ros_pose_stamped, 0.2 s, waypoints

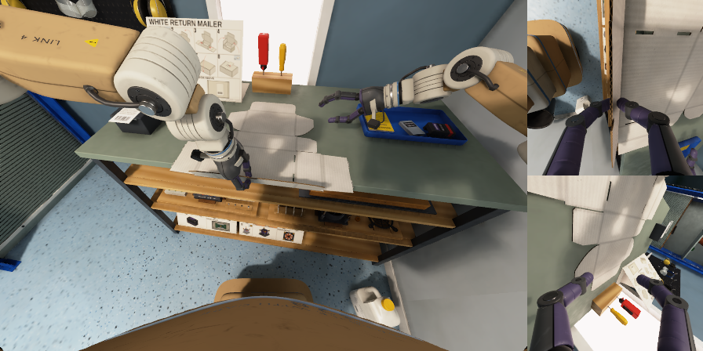R 605 -206 121, 37 77 -52, -15 60 78, 64, tips 0 -41 146, 0 40 147. L 393 42 56, 24 -24 -94, 96 -9 26, 3, tips 0 10 146, 0 -9 147. Base. Head 0 52. Camera 105 -1 434, 62 0 -79, 0 -100 0
right_pose: {position: {x: 0.6049, y: -0.2055, z: 0.1209}, orientation: {x: 0.016, y: 0.871, z: 0.446, w: 0.204}}
right_gripper: {position: 0.0641}
right_thumb: {thumb_x: 0.0000, thumb_y: -0.0407, thumb_z: 0.1464}
right_index: {index_x: 0.0000, index_y: 0.0400, index_z: 0.1466}
left_pose: {position: {x: 0.3925, y: 0.0420, z: 0.0564}, orientation: {x: 0.739, y: 0.652, z: 0.010, w: 0.170}}
left_gripper: {position: 0.0025}
left_thumb: {thumb_x: 0.0000, thumb_y: 0.0104, thumb_z: 0.1457}
left_index: {index_x: 0.0000, index_y: -0.0087, index_z: 0.1468}
base: {forward: 0.0000, left: 0.0000, turn_left: 0.000}
head: {pan: 0.000, tilt: 0.901}

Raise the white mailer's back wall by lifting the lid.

right_pose: {position: {x: 0.6098, y: -0.2195, z: 0.1060}, orientation: {x: 0.072, y: 0.866, z: 0.455, w: 0.196}}
right_gripper: {position: 0.0638}
right_thumb: {thumb_x: 0.0000, thumb_y: -0.0404, thumb_z: 0.1465}
right_index: {index_x: 0.0000, index_y: 0.0401, index_z: 0.1464}
left_pose: {position: {x: 0.3941, y: 0.0414, z: 0.0646}, orientation: {x: 0.740, y: 0.652, z: 0.007, w: 0.167}}
left_gripper: {position: 0.0000}
left_thumb: {thumb_x: 0.0000, thumb_y: 0.0076, thumb_z: 0.1457}
left_index: {index_x: 0.0000, index_y: -0.0058, index_z: 0.1464}
